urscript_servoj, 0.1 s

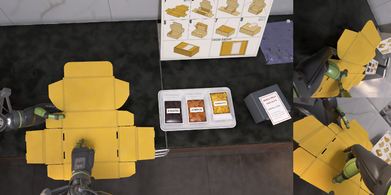R joints 48 11 -71 102 7 -83 63, 490 62 866, 20 5 -98, 96 21 20, 70, tips 15 -10 123, 14 106 123, 6 43 74, -10 40 66, -21 39 60. L joints 54 34 -45 60 97 -61 71, 632 148 923, -1 -99 -16, -61 -12 78, 43, tips 16 -23 123, 21 -79 125, 4 -84 125, -12 -84 122, -28 -85 109. Torso joints 420. Base. Camera 404 -177 1842, 33 2 -94, 9 -100 1
servoj([0.8458, 0.1979, -1.2393, 1.7859, 0.1212, -1.4424, 1.1074]) # right
rq_move(70) # right
set_thumb([0.015, -0.010, 0.123]) # right
set_index([0.014, 0.106, 0.123]) # right
set_middle([0.006, 0.043, 0.074]) # right
set_ring([-0.010, 0.040, 0.066]) # right
set_little([-0.021, 0.039, 0.060]) # right
servoj([0.9373, 0.5852, -0.7876, 1.0520, 1.7012, -1.0595, 1.2322]) # left
rq_move(141) # left
set_thumb([0.016, -0.023, 0.123]) # left
set_index([0.021, -0.079, 0.125]) # left
set_middle([0.004, -0.084, 0.125]) # left
set_ring([-0.012, -0.084, 0.122]) # left
set_little([-0.028, -0.085, 0.109]) # left
set_torso([0.420])
set_base([0.000, 0.000, 0.0000])

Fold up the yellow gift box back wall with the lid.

servoj([0.8740, 0.1724, -1.1954, 1.7184, 0.2569, -1.4773, 1.0430]) # right
rq_move(64) # right
set_thumb([0.015, -0.012, 0.123]) # right
set_index([0.016, 0.106, 0.124]) # right
set_middle([0.005, 0.043, 0.075]) # right
set_ring([-0.010, 0.041, 0.066]) # right
set_little([-0.021, 0.039, 0.059]) # right
servoj([0.9307, 0.5909, -0.7866, 1.0691, 1.6947, -1.0468, 1.2278]) # left
rq_move(103) # left
set_thumb([0.015, -0.011, 0.124]) # left
set_index([0.021, -0.083, 0.125]) # left
set_middle([0.004, -0.083, 0.125]) # left
set_little([-0.028, -0.086, 0.109]) # left
set_base([0.000, 0.000, -0.0001])
